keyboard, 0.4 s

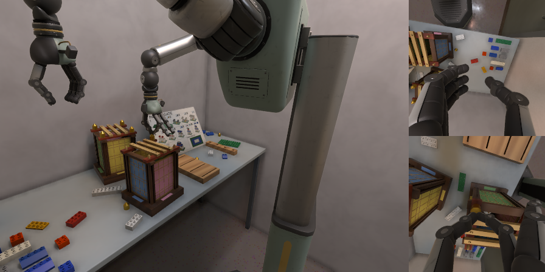R -226 321 913, 1 100 -3, 94 -2 -34, 0, tips 0 -7 144, 23 95 136, 0 5 146, -23 94 136. L -379 113 564, 0 100 1, -57 1 -82, 31, tips 0 25 145, 23 -23 147, 0 -23 147, -23 -24 147. Base. Camera 604, 1 34 94, 100 -4 0

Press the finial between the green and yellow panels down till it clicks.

R> r22 w1 z5 thumb 0 -8 2 middle 0 12 3 ring 0 3 -3 L> x1
